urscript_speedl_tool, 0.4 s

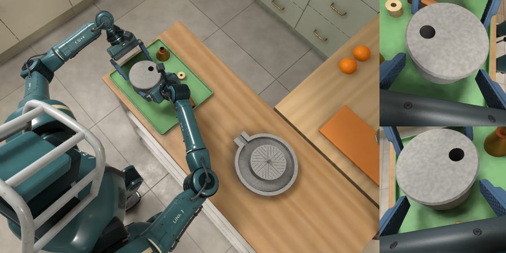R -130 1032 521, -48 71 52, 73 0 68, 110. L -198 1032 593, 48 71 -52, -73 0 -68, 110. Base. Camera 1971, 1 95 32, 100 -1 0

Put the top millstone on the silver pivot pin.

speedl(in_tool([0.000, -0.001, 0.005, 0.00, 0.00, 0.00]), a=5) # right
rq_move(0) # right
speedl(in_tool([0.002, 0.001, 0.005, 0.00, 0.00, 0.00]), a=5) # left
rq_move(0) # left
set_base([0.000, 0.000, 0.000])
